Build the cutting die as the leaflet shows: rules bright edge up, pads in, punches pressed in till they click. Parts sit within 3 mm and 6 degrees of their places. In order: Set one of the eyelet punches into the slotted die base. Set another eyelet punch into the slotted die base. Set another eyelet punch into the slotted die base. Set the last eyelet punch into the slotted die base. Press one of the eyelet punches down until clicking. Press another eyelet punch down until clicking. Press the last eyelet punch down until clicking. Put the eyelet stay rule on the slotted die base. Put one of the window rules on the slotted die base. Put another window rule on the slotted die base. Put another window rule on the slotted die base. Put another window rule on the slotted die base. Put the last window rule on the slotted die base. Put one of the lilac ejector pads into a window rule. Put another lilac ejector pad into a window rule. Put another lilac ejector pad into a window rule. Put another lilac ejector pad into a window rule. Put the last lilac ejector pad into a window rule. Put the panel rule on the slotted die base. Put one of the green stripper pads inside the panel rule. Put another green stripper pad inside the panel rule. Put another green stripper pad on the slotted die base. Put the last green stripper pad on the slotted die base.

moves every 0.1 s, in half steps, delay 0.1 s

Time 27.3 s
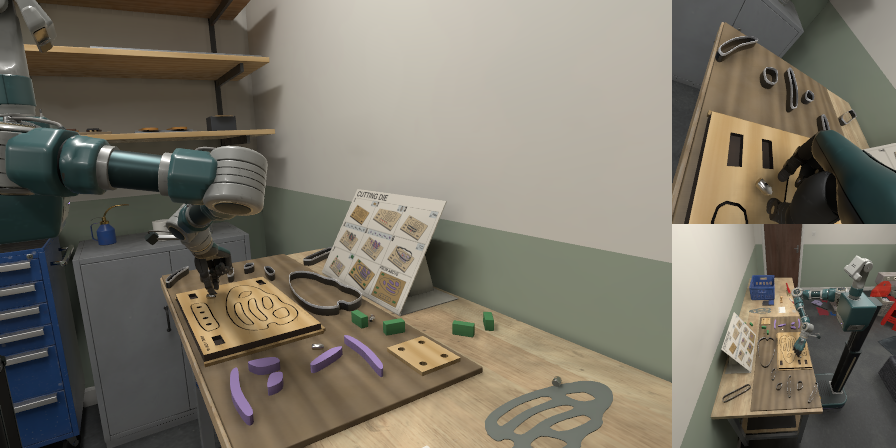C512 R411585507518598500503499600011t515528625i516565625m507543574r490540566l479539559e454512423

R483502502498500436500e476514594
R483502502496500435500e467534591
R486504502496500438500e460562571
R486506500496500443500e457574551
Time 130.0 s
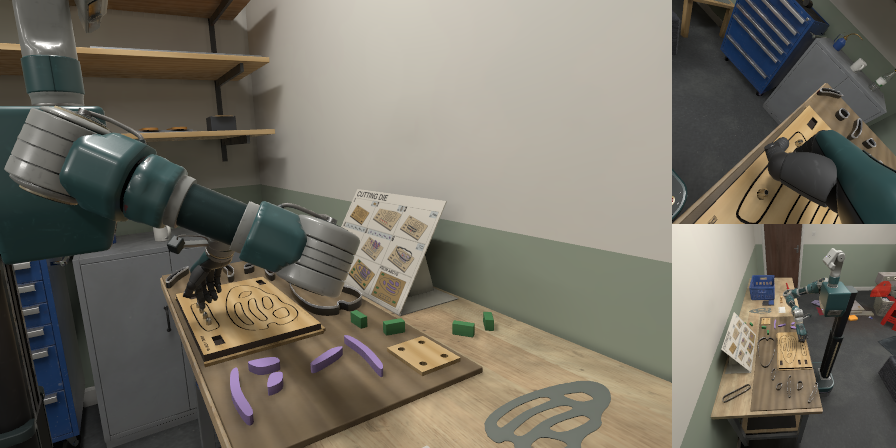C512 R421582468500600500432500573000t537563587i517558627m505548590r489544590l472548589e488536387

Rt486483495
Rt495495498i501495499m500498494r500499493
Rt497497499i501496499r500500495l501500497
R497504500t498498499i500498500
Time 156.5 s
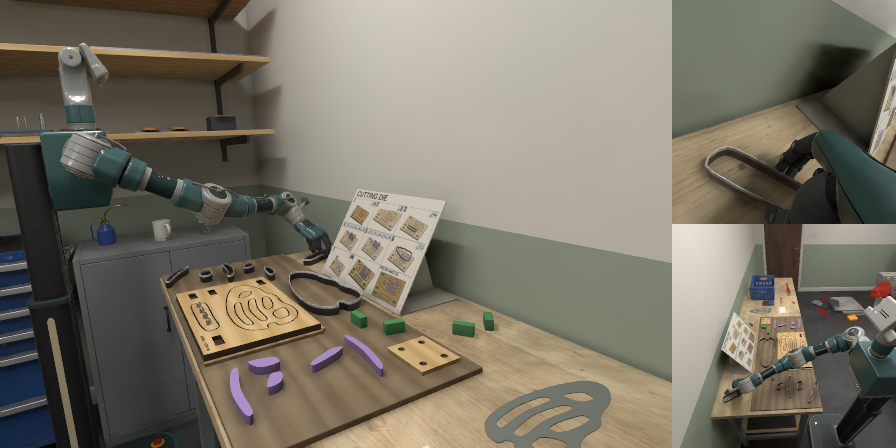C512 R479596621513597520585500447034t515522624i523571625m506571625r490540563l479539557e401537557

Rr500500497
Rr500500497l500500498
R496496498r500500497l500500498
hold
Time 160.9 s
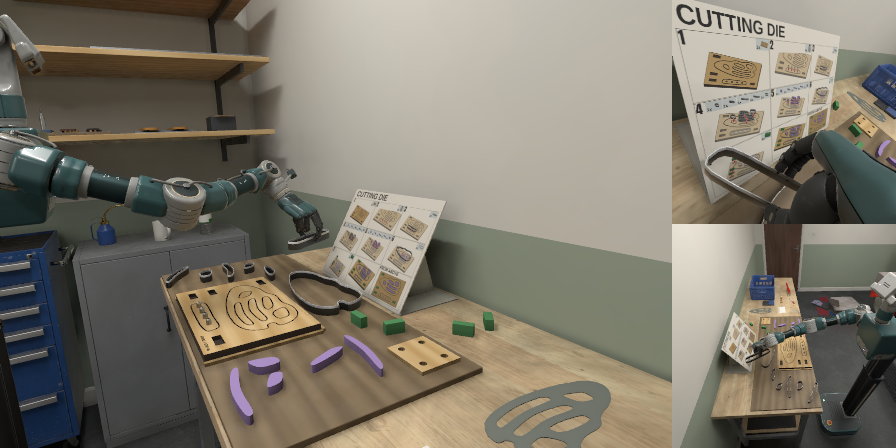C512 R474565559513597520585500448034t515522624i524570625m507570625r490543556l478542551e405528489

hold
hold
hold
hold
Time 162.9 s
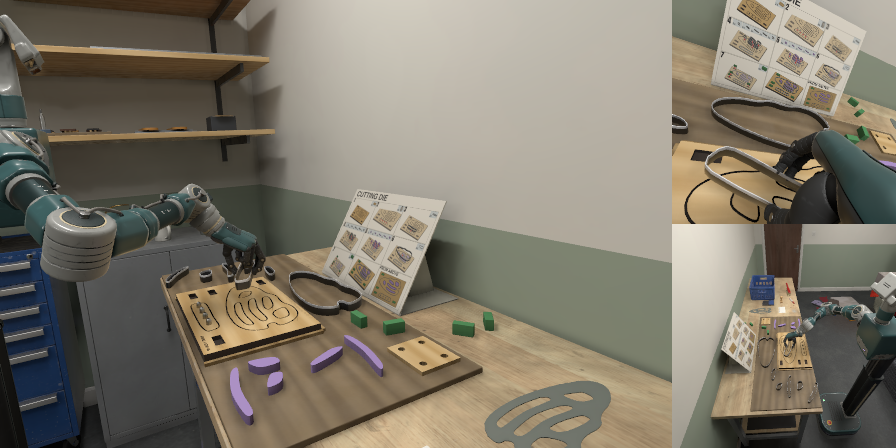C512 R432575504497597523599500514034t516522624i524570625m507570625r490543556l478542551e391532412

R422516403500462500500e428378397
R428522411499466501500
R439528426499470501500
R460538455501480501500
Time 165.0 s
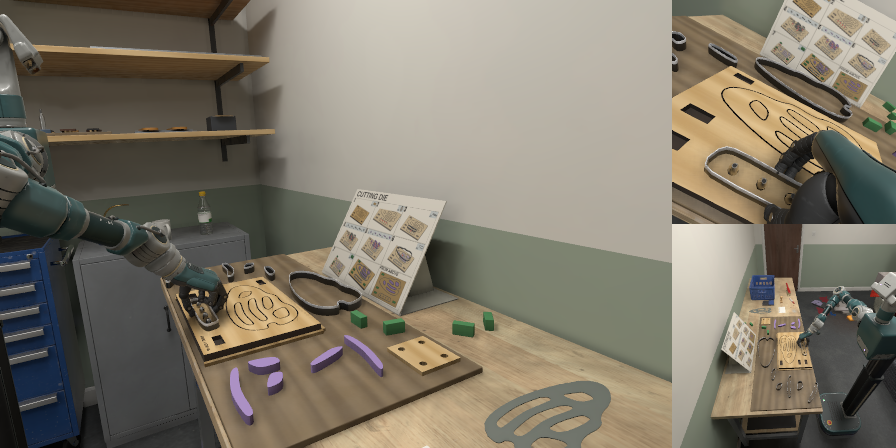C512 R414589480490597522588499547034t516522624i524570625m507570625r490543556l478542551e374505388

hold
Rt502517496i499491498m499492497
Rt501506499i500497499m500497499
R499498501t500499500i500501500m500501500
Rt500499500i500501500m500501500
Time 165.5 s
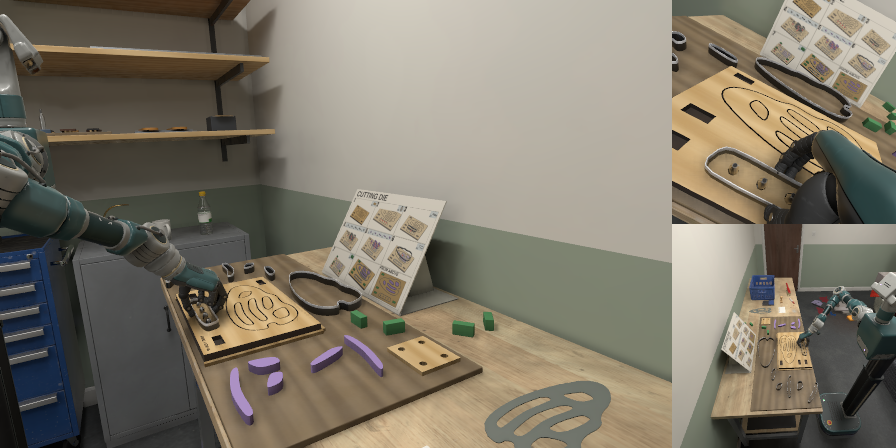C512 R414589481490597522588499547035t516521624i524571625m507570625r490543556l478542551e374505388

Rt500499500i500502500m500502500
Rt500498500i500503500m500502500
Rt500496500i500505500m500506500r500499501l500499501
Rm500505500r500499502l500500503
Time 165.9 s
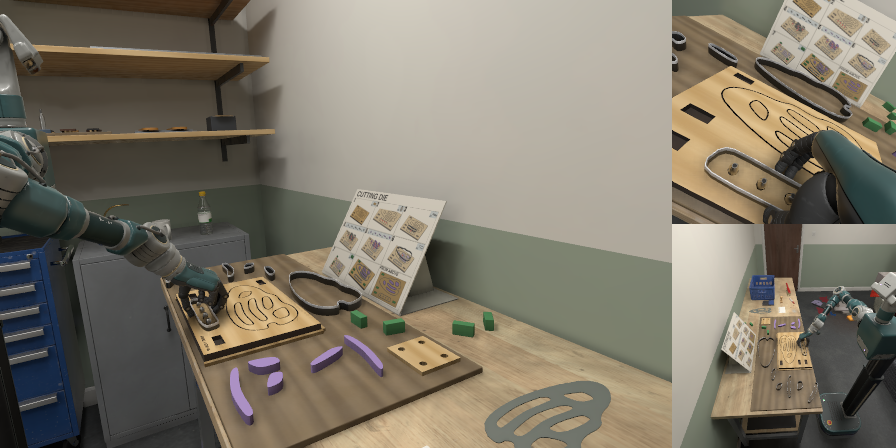C512 R414589481490597522588499547039t515519624i524573625m507573625r490543556l478542551e374505388

Rt500499500i500502500m500503500r500498506l500499503
Rr500499504l501498506
Rr500499507
Rl500500503
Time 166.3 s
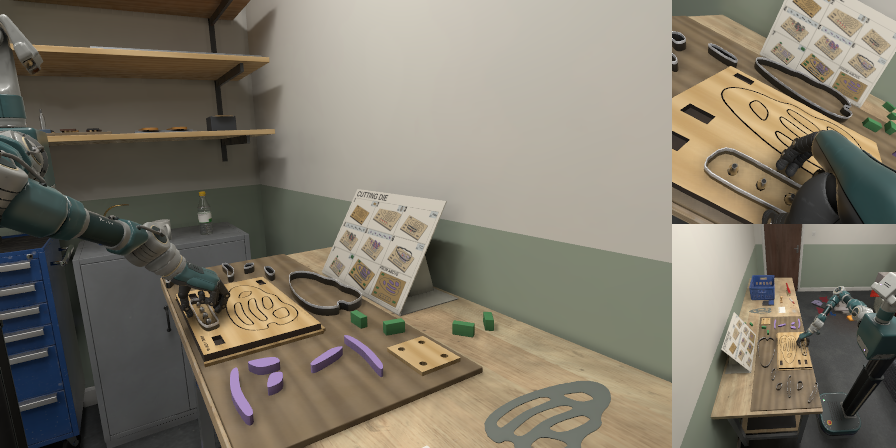C512 R414589481490597522588499547046t515516624i524577625m507577625r490541561l478540556e374505388

Rr500499503l500500502
Rr500500501
R497484503r500500501
R496458507499502499500l501500501
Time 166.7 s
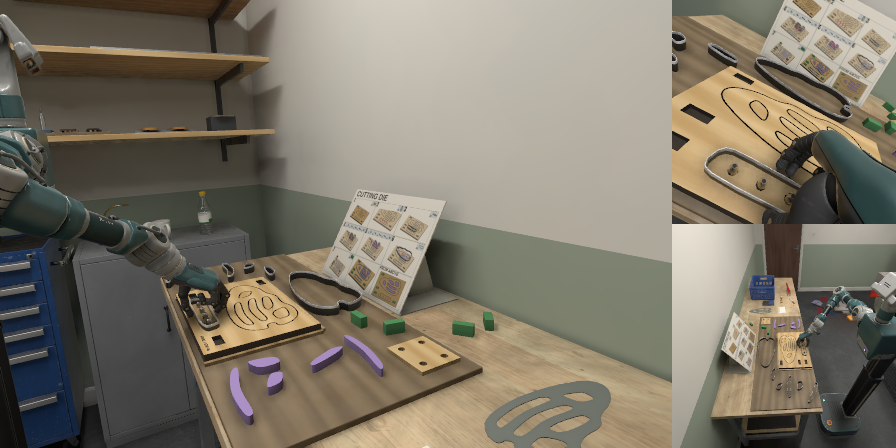C512 R414589481490597522588499547046t515516624i524577625m507577625r490540565l478539559e374505388

R484444526499504499500t500505500i500495500m499495500
R461450561496510498500t500506500i500497500m499497500r500500499l501500500
R446466592493514498500t500502500r501500500
R439486607492518497500t500502500i500498500m500498500r501500500e550640571
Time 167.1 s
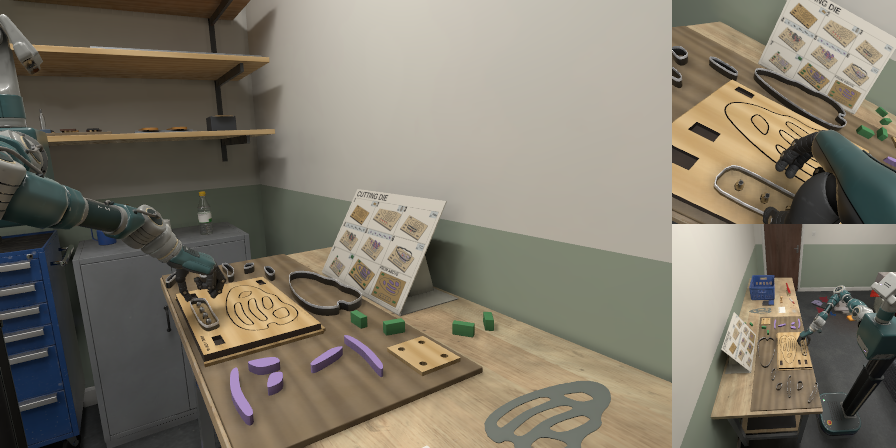C512 R409579489492598520591499542038t515521624i524574625m506574625r490540566l479539559e378513391

R436496613492518497500t500510498i499494499m500494499r500500498l500500498e553658606
R434500614492518497500t500502500i500498500m500499500r499500500l500500501e548656639
R433500612492518497500t500498500i500501500l500500501e536642664
R433500612492518497500r500500501e523618679
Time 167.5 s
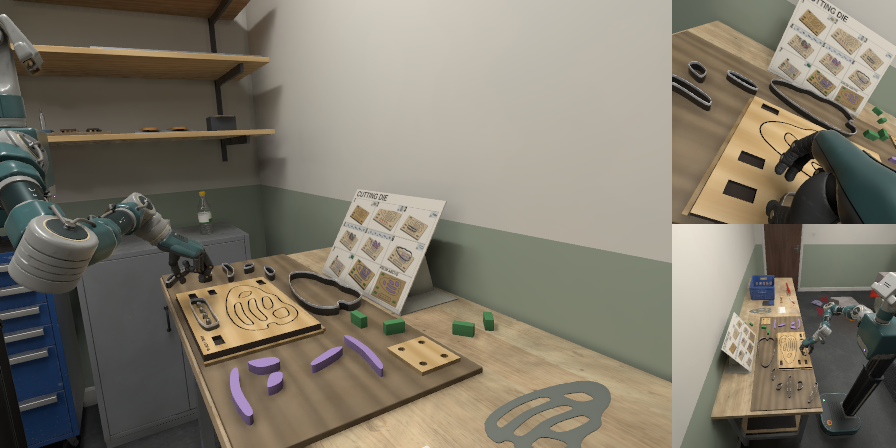C512 R396578511496599516595499530030t515525624i524570625m506571625r490540565l479539559e388546420

R440500597492516497500e508584660
R457500568493512498500e499546613
R472500543494508500500e498524574
R476500533497506500500e501514559
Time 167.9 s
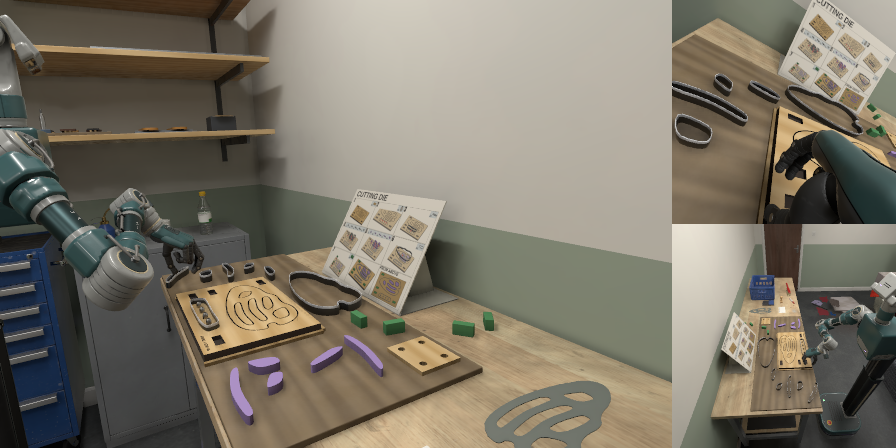C512 R386578529499599511598499519036t515521624i524572625m506572625r490540566l479539560e388558446

R476500539497506500500e524490560
R475498543e566436570
R471498551497506500500e592388595
R465500563496512498500e579374626
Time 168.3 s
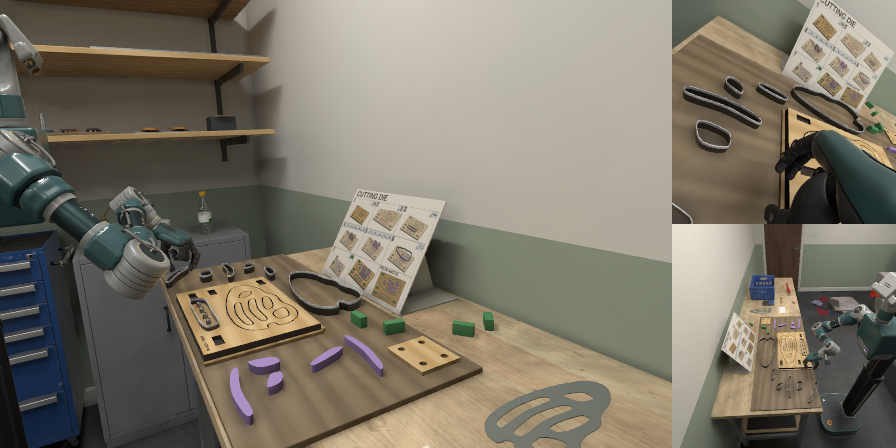C512 R381578537499600509599499516036t515521624i524572625m506572625r490540566l479539560e400547462

R459498574493514498500e542392641
R449498586492514500500e505412649
R442500599493516501500e474432651
R443514597493516501500e453468629
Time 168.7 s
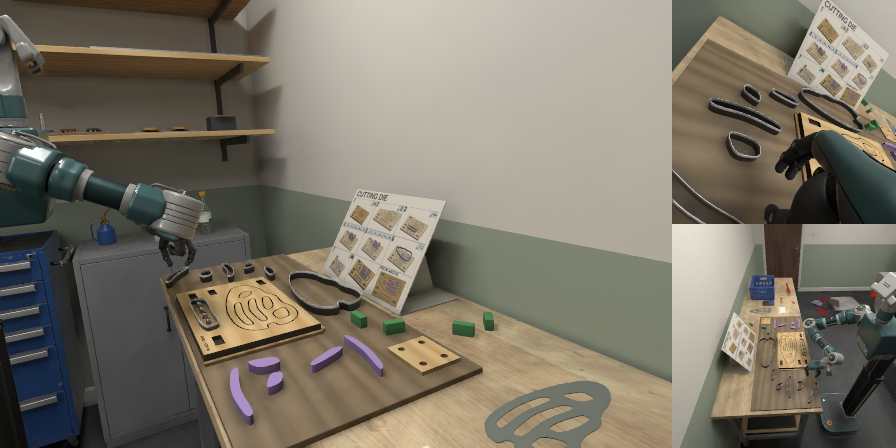C512 R372578553501600504600499506036t515521624i524572625m506572625r490540566l479539560e402528495

R451532582493514501500e443504594
R467546550496510501500e453530549
R484548521e471544510
R497534503e488536493
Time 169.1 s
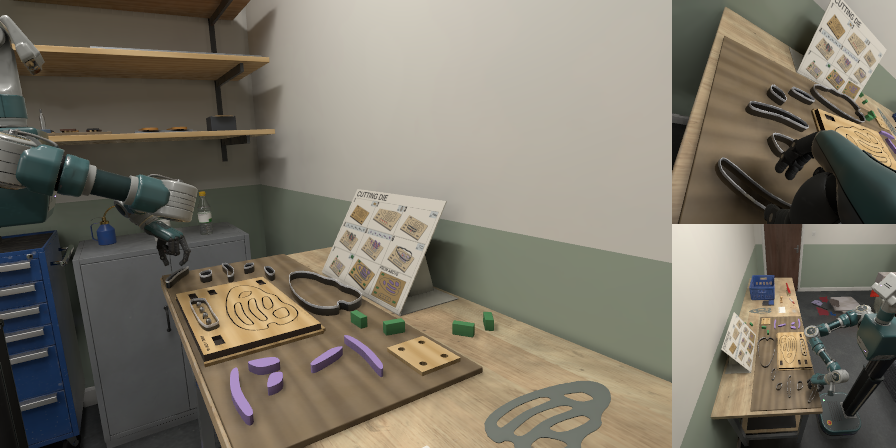C512 R363586568500600499600500496036t515521624i524572625m506572625r490540566l479539560e392532507

R500514497
hold
hold
hold
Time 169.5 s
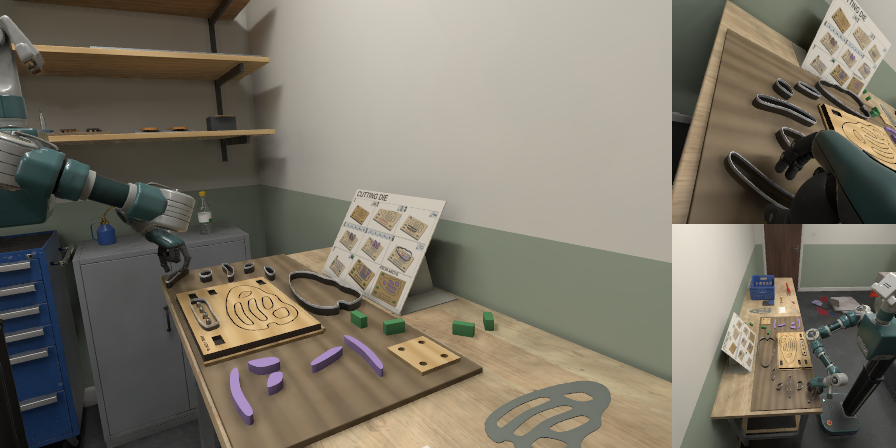C512 R363589568500600500600500497036t515521624i524572625m506572625r490540566l479539560e392534507

hold
hold
R499500499
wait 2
R497508494500498500500
R496518493t500503500i500498500m500498500e498520486
R497520494t500505500i500495500m500495500e493528484
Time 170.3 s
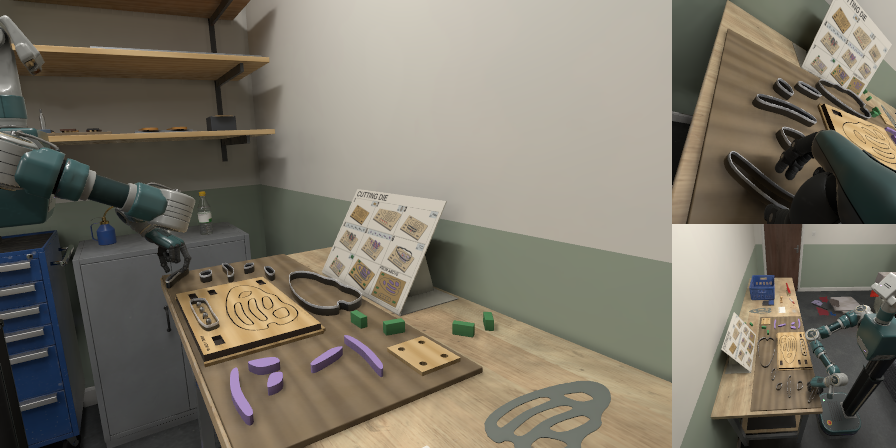C512 R363590567500600500600500497036t515521624i524572625m506572625r490540566l479539560e392536505

R499514499e493524487
R499508499t500504500i500495500m500495500
Rt500503500i500495500m500495500
R497500500t499503500i500495500m500495500
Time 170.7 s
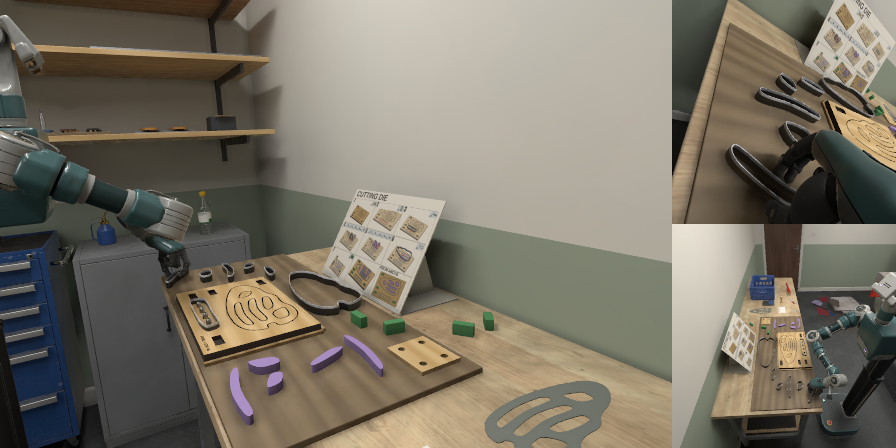C512 R363593567500600500600500497024t516527624i524566625m506566625r490540566l479539560e390539504

Rt499503500i500495500m500495500
Rt500503500i500495500m500495500
Rt500501500i500500499m501500500
Rt501507498i499496498m500497498r500500499l500500499
Rt502516495i498493497m500493496r500500497l500500497
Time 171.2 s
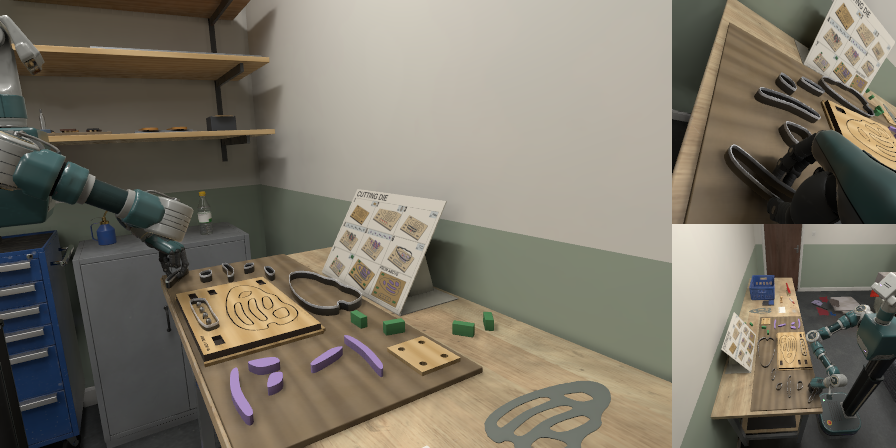C512 R363593567500600500600500497018t515529624i524562625m506562625r490540566l479539560e390539504

Rt502522492i498489497m499490495
Rr500500497l501501497
R499494499t502520493i499489497m499490496r500500497
R499466499r500500497l501501498e514474506
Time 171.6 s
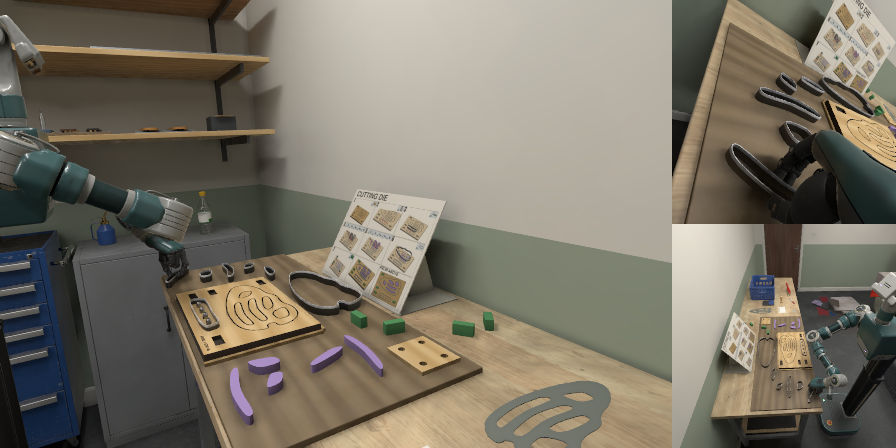C512 R363592567500600500600500497015t515531624i523561625m506561625r490540562l479540556e390539504

R503438494501498501500r500500497l500500498e529440511
R525430468501494501500r500500497l500500498e553420483
R553440434500490500500e568430439
R575464408499488499500r500501498l500501498e574452395
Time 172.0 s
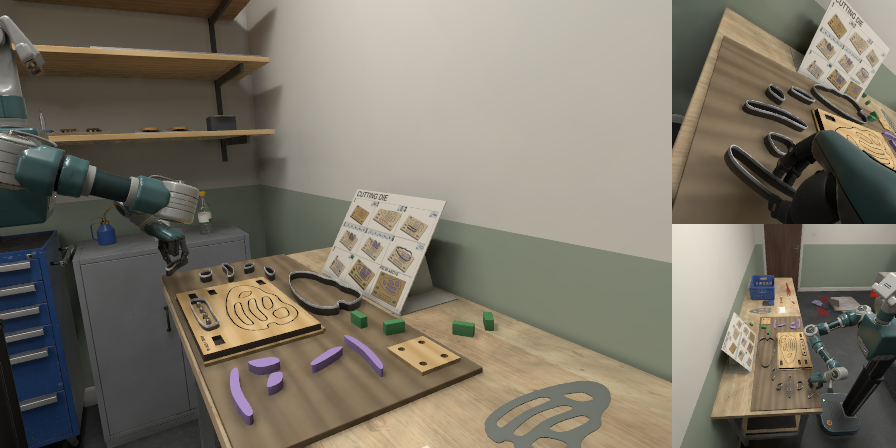C512 R369580560500600501600500502015t515531624i524561625m506561625r490540559l479540553e400526499

R584486397497486500500e566462372
R585498395499484501500e557458356
R585498395500484500500r499501499l500501499e540458347
R583498395499484499500e525458340
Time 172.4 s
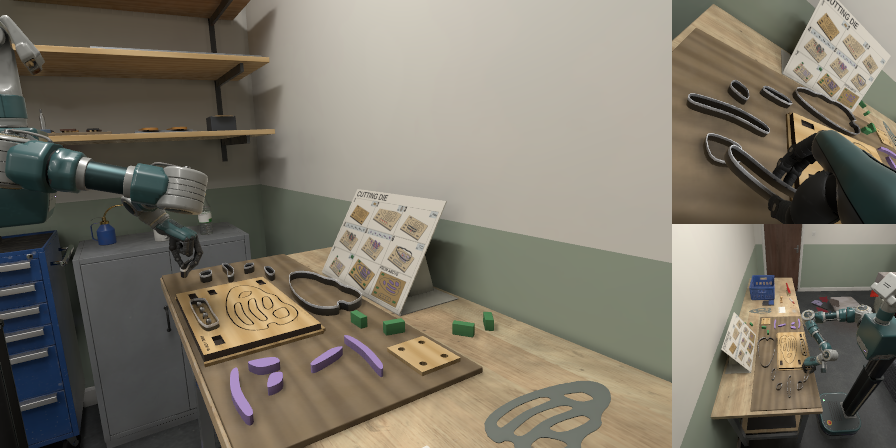C512 R388578538500600501599500513015t515531624i524561625m506561625r490541557l478541552e412517470

R583498395499484499500e507454335
R584498397499486499500i498489496r500501499e488456333
R584498397499486499500e470458333
R583498395499484501500e450460339
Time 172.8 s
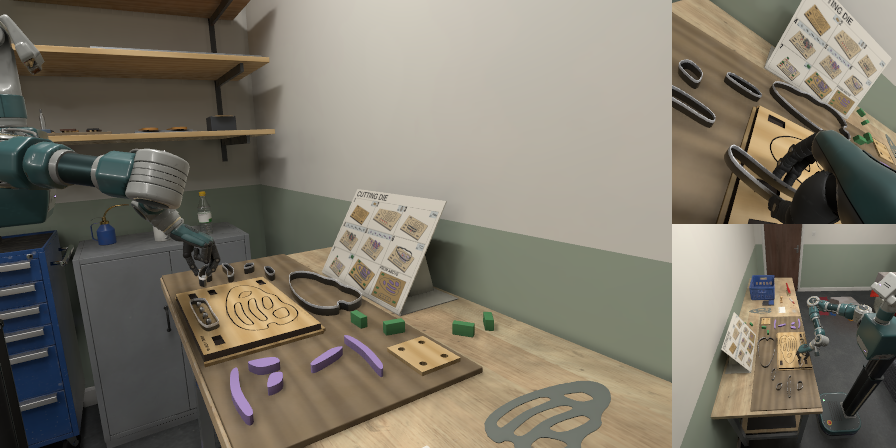C512 R406578516500600500597500524015t515531624i524561625m506561625r490542556l478542551e411508435

R583498395499484501500e434466345
R583498395500486500500e424472363
R583500398500486497500e422478384
R578506402499486499500e428484411
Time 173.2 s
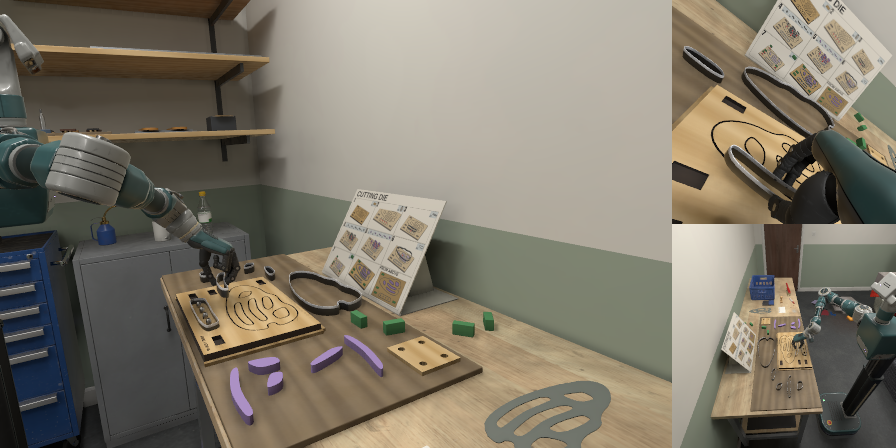C512 R425578494500600500594500535015t515531624i524561625m506561625r490542556l478542551e396502407

R569514413500486500500
R547526442
R522536471499496499500
R506526492499498499500
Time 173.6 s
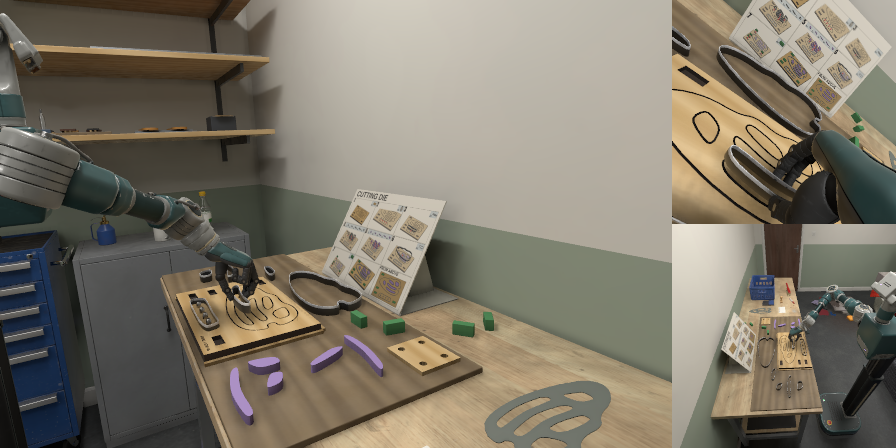C512 R436584480500600499591500541015t515531624i524561625m506561625r490542556l478542551e388501398

hold
hold
R494498500
hold
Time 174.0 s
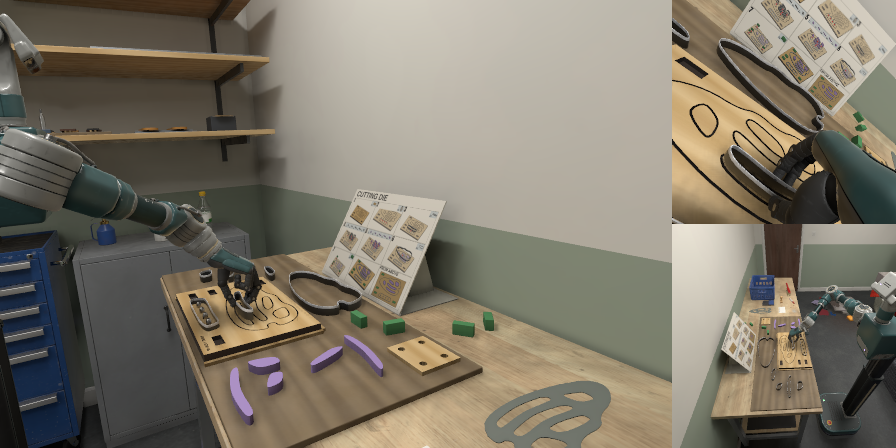C512 R436585480501600499591500542015t515531624i524561625m506561625r490542556l478542551e388502398

R496500501501500499500
R494502503504502499500
R496506501
R499508501
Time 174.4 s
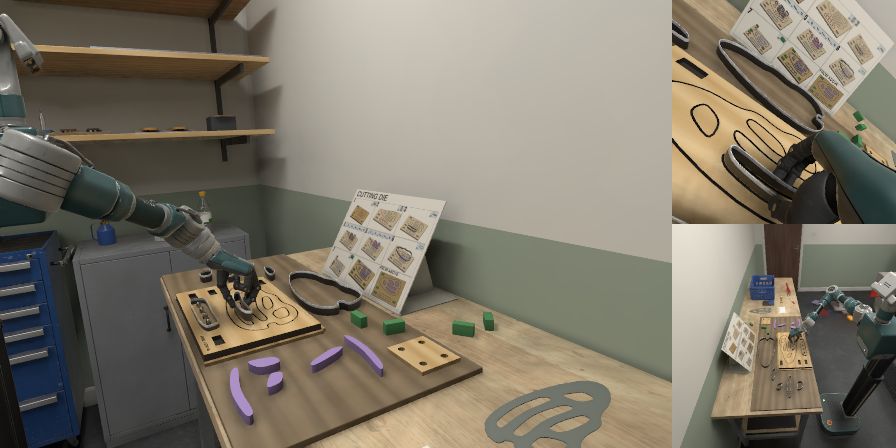C512 R436586480501600501591499541015t515531624i524561625m506561625r490542556l478542551e388502398

R499508501
R496506501
R496508501
R496508501
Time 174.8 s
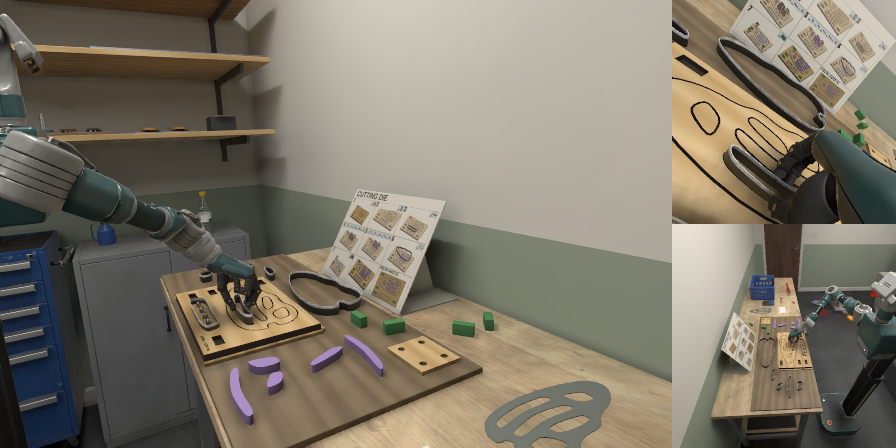C512 R436588480501600501591499541015t515531624i524561625m506561625r490542556l478542551e389503399

R497508500
R497506500
R497504500
hold
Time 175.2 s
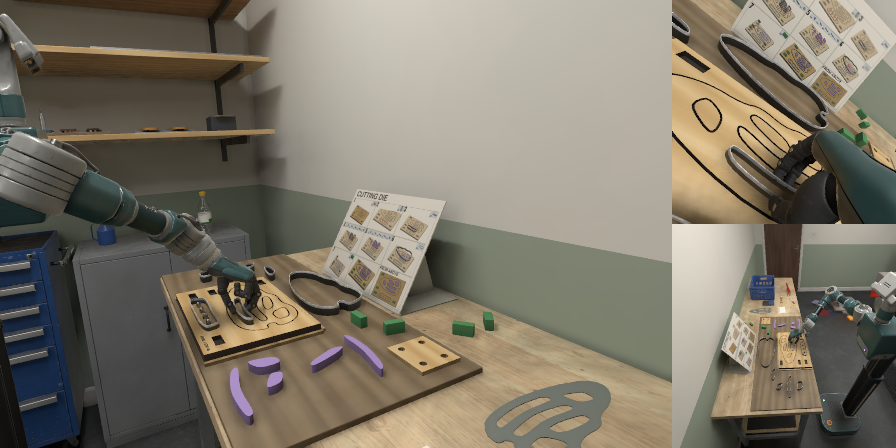C512 R436590480501600501591499541015t515531624i524561625m506561625r490542556l478542551e389503399

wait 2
Rt501510497i499495498m500495498
Rt500499500i500499500m500499500
R499496501i500501500m500501500
Rt500499500i500502500m500502500
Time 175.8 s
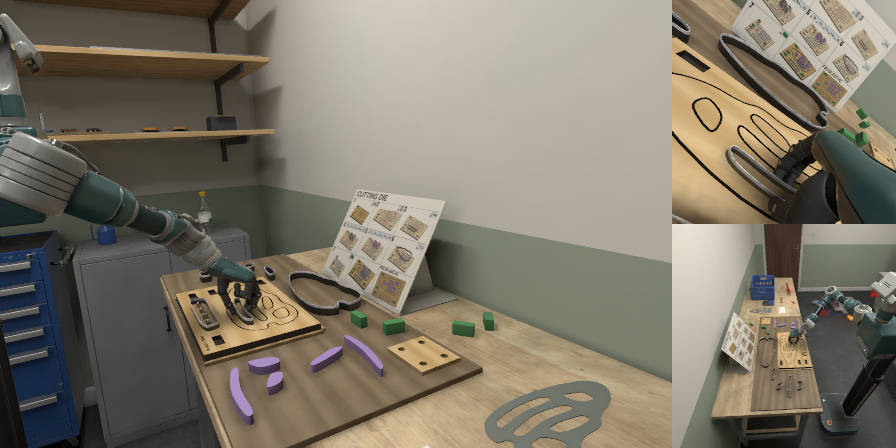C512 R436590480501600501591499541017t515530624i523561625m506562625r490542556l478542551e389503399

Rt500499500i500502500m500502500
R496498501t500498500i500503500m500503500
Rt500497500i500503500m500503500
Rt500498500i500503500m500503500r500499502l500499501
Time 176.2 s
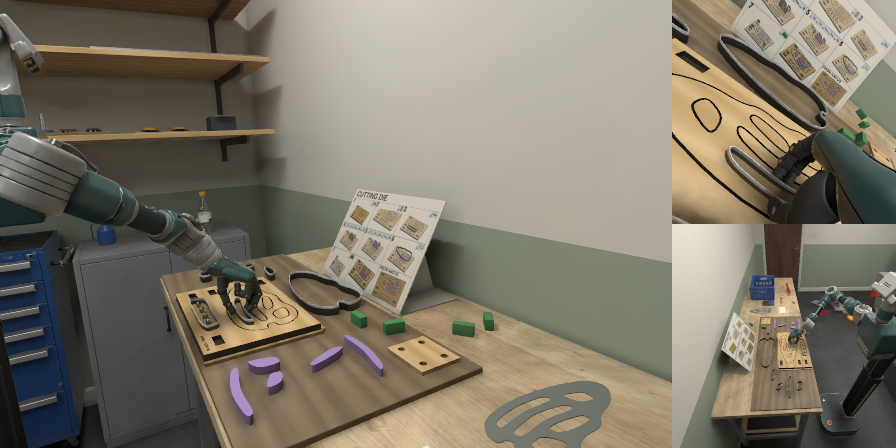C512 R436589480501600501591499541022t514528624i524565625m506565625r490542556l478542551e389503399

R496494501i500503500m500502500r500497503l501498505
R494470505m500502500r500499506l500499503
R490444515t501497500i500503500m500503500r500499504l501498503
R470442553500502500500t501492500i500508500m500508500r500500503l501498503
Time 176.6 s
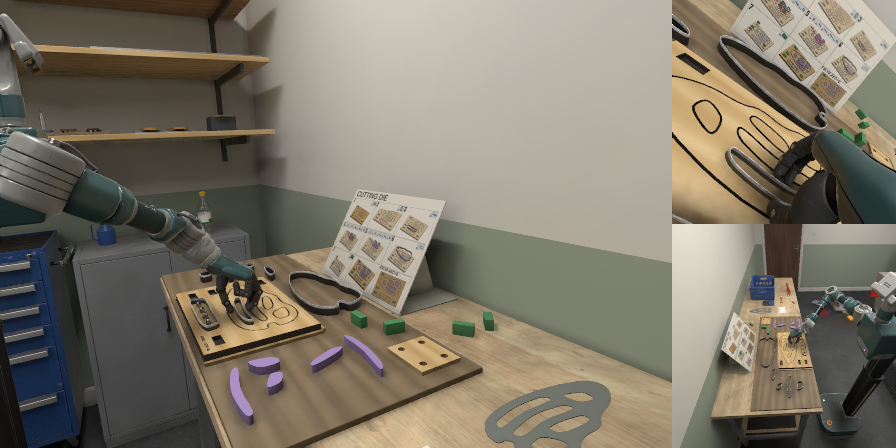C512 R435586481501600501591499541027t514526624i524568625m506568625r490540561l478540555e388502398

R450458590t500487500i500512500m500512500r500500502e549492550
R440478614499502499500r500500502l500500502
R437492620499504499500r500500502l500500502
R431500619r500500502
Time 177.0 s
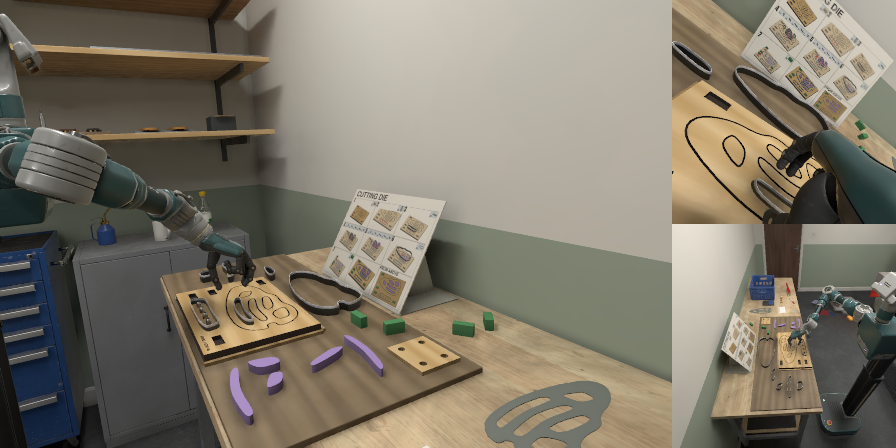C512 R425578500501600501592498539051t515514624i524580625m506580625r490540564l479539558e401503414

R431500619500504500500r500500502e565516625
R431498619l500501501e555516638
R432498621500502500500e541520643
R431500619499504501500e526524645
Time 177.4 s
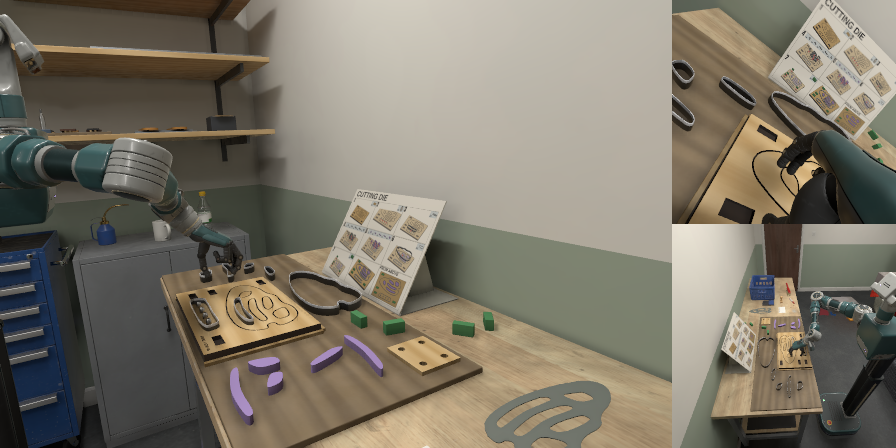C512 R411578525501600501593499537053t515513624i524580625m506580625r490540566l479539559e413507443

R431498619e511526646
R431500619500502500500e497526643
R434504617500504500500e484524638
R439518607e475528622
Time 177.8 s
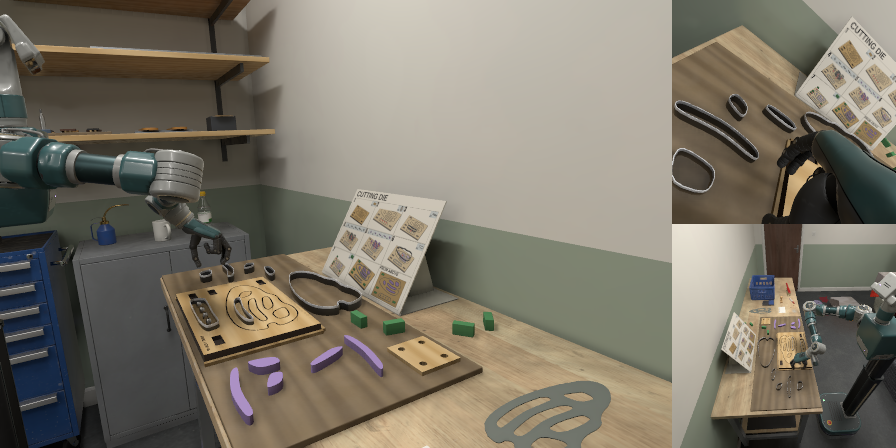C512 R399578547501600500594500535053t515512624i524580625m506580625r490540566l479539560e414511467

R448534587500502500500e469536598
R469548551e474538557
R487550521e485530522
R496532501
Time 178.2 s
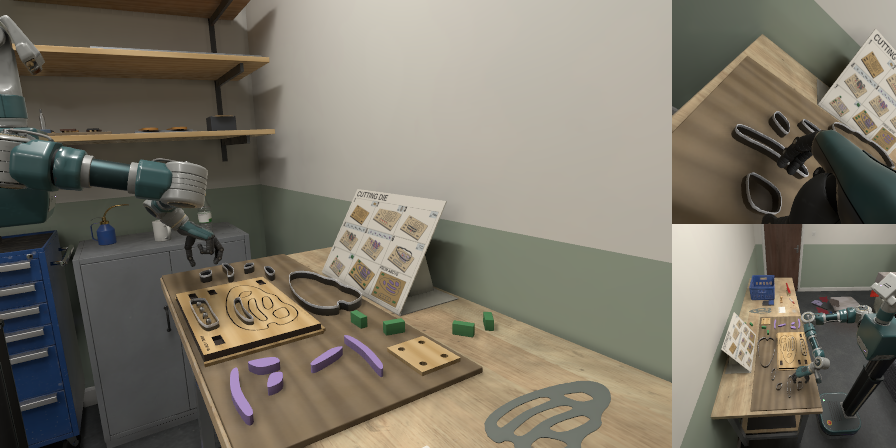C512 R388586566500600499594500533053t515512624i524580625m506580625r490540566l479539560e407519489

R499510499
hold
hold
hold
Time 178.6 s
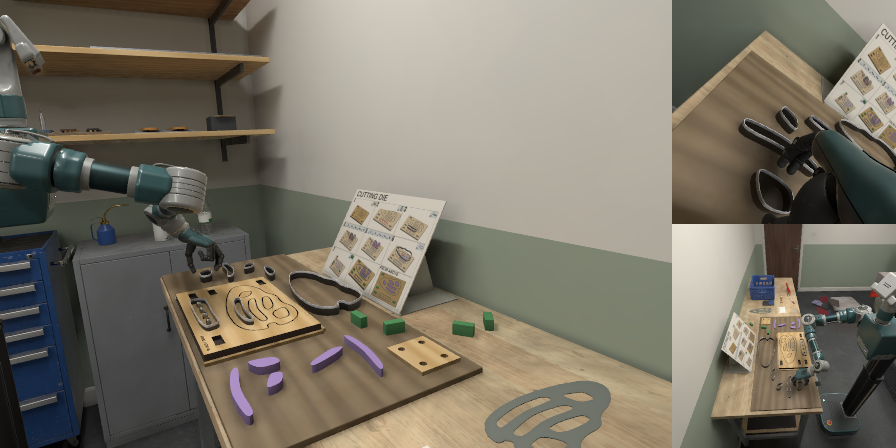C512 R388589565500600500594500533053t515512624i524580625m506580625r490540566l479539560e407520488

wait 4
R497508500
R497516497t500504500i500497500m500497500
R497516497500498500500t500506500i500495500m500495500
R499512499i500495500m500495500
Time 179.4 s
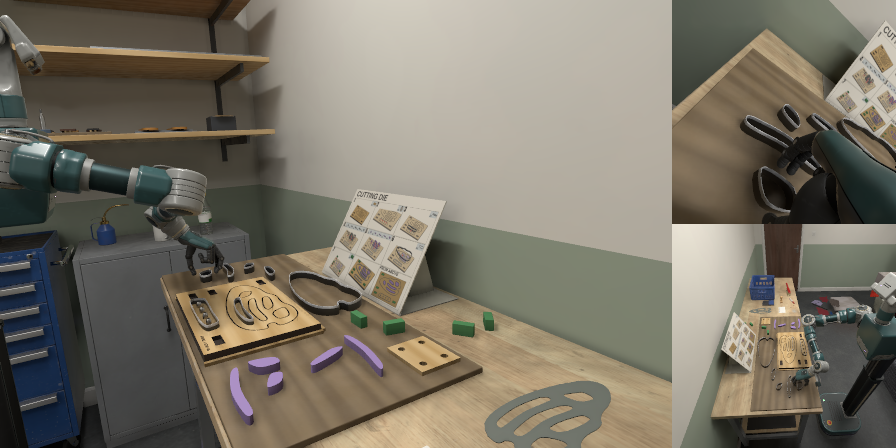C512 R388591565500600500594500533049t515514624i524579625m506579625r490540566l479539560e407521488

R497508500t500504500i500495500m500495500
Rt500503500i500495500m500495500
Rt500503500i500495500m500495500
Rt500503500i500495500m500495500
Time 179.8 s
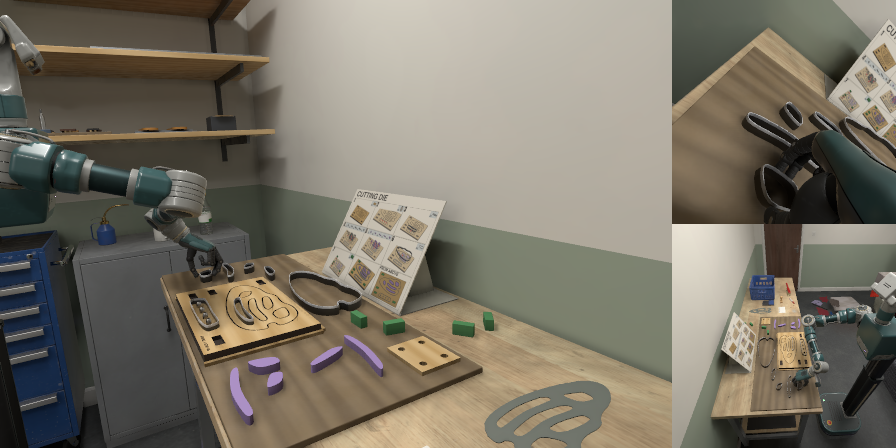C512 R388593565500600500594500534038t515519624i524572625m506572625r490540566l479539560e407522488

Rt500503500i500495500m500495500
Ri500498500m500498500
Rt501512498i499495499m500495498r500501498l500500498
Rt502521495i499491497m500492496r500500497
Rt502523494i499490497m500490496r500500497l501500497
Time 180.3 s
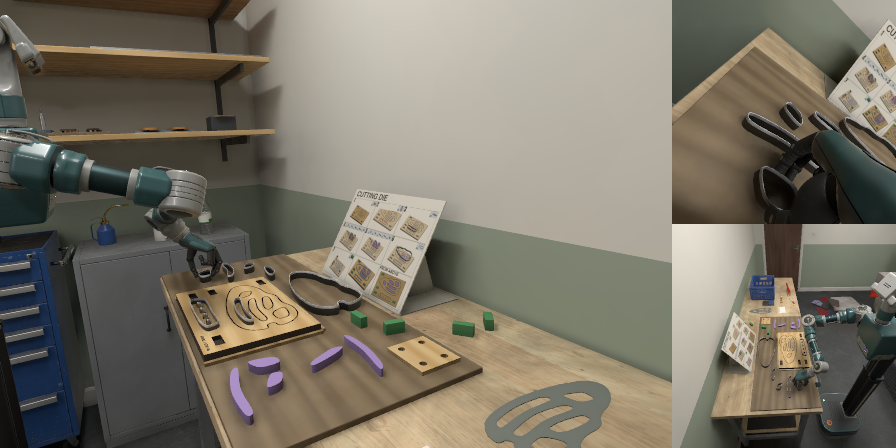C512 R388593565500600500594500534033t515521624i524569625m506569625r490540564l478539558e407522488

Rt502524494i499488497m500489496r500500497
R497494500t502523494r500500497l501501498
R497466500r500500497l501500498
R503438494r500500497l500500498e513464491
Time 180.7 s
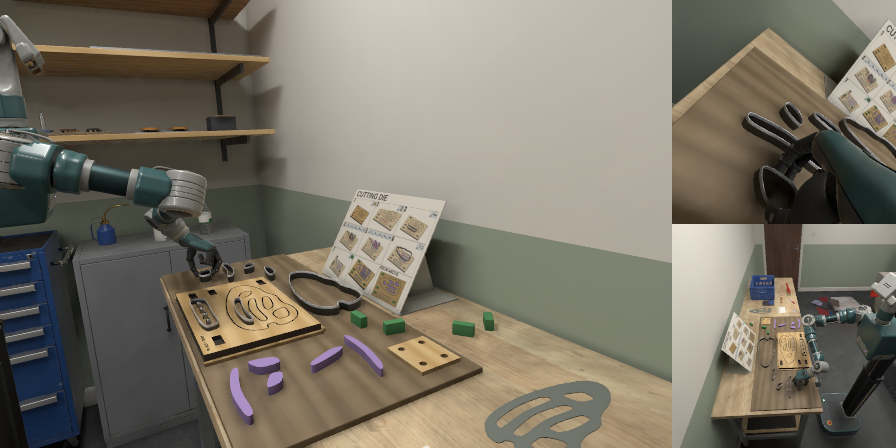C512 R388590565500600500594500534032t515522624i524569625m507569625r490540561l479540555e407521488

R527430467e525452457
R552442435r500501497l500500498e531454422
R572466410e529464391
R580486401l500501498e521472373
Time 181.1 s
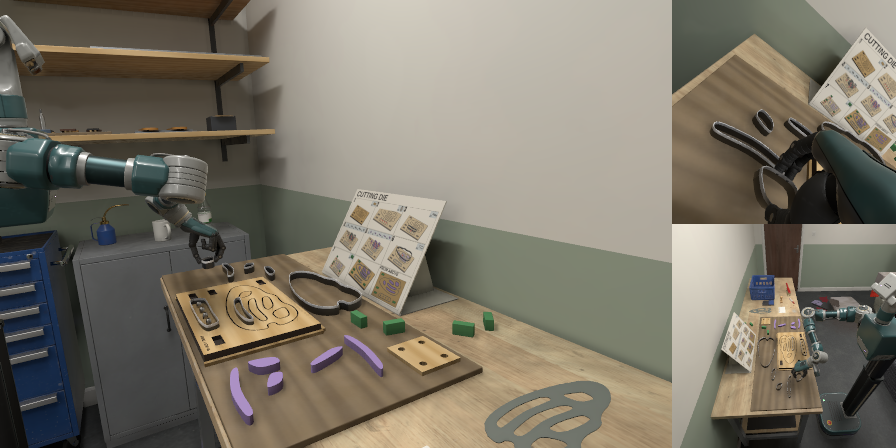C512 R398578553500600500594500534032t515522624i524569625m507569625r491541558l479540553e413512472

R584496397e508476369
R584500397500502500500r499501499l500501499e497478368
R583500398e487476372
R580500398e477478376
